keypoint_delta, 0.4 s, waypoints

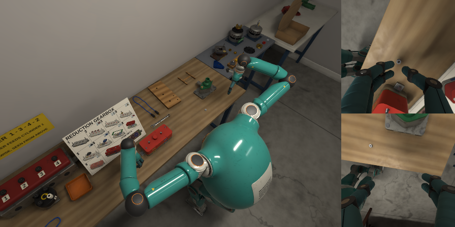R 449 992 950, -1 100 0, 56 1 83, 101, tips 0 -60 145, 12 58 146, -12 59 146. L -184 1132 450, 4 100 -1, -94 4 33, 15, tips 0 16 145, 12 -16 146, -12 -16 147. Base. Camera 1195, 2 81 59, 100 -2 0

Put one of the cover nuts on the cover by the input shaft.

R500500500498500497503500504i500500500m500500500 L499519499495501500505501500t500500500i500500500m500500500 B500500500
